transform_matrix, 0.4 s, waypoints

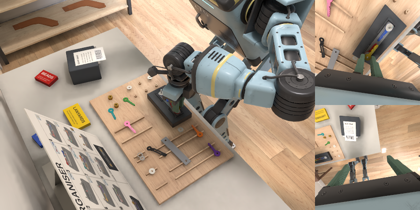R 438 -249 339, 0 0 -100, 0 -100 0, 110. L 416 227 71, 0 0 -100, -92 -39 0, 18. Base. Camera 800 732 860, -33 -54 -78, -84 55 -3
right matrix: 1.000 0.000 0.000 0.438 0.000 -1.000 0.000 -0.249 0.000 0.000 -1.000 0.339; gripper: 0.110
left matrix: 0.386 -0.923 -0.005 0.416 -0.923 -0.386 0.000 0.227 -0.002 0.004 -1.000 0.071; gripper: 0.018
base: 0.000 0.000 0.000

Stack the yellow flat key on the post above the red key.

left matrix: 0.385 -0.923 -0.005 0.416 -0.923 -0.385 0.000 0.227 -0.002 0.004 -1.000 0.056; gripper: 0.012
